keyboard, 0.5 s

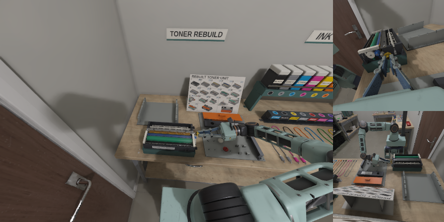R 221 597 398, -96 28 7, 7 0 100, 11. Base. Camera 1560, 0 70 71, 100 0 0

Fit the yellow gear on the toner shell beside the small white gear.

> a6 w1 x3
